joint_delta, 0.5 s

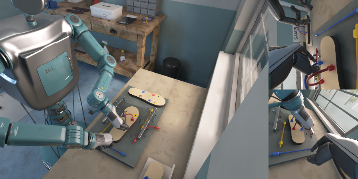R joints 96 43 -115 87 107 -27 -11, 547 -172 95, -11 11 -99, 71 71 0, 9, tips 15 30 124, 16 64 125, 6 43 74. L joints 60 1 -78 77 2 -82 26, 564 -3 74, 33 54 -77, -82 56 4, 7, tips 15 -31 124, 15 -63 125, 7 -44 74. Torso joints 294. Base. Camera 841 -498 817, -32 68 -65, 89 45 3

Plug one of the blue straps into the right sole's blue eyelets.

R499500500499501500499499t500500500i500500500m500500500 L498488481489472489507493t500493500i501509500m500500500 B500500500
